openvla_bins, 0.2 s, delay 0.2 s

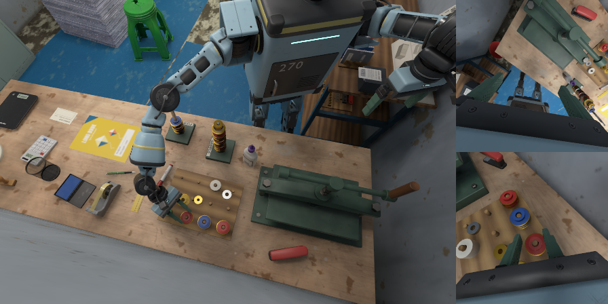R -175 251 896, 59 67 45, -58 74 -34, 41. L 421 -120 589, 1 42 91, -98 19 -7, 110. Base. Camera 985, -1 -42 -91

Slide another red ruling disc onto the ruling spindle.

129 133 138 128 128 128 95 128 128 128 128 128 128 255 128 128 128
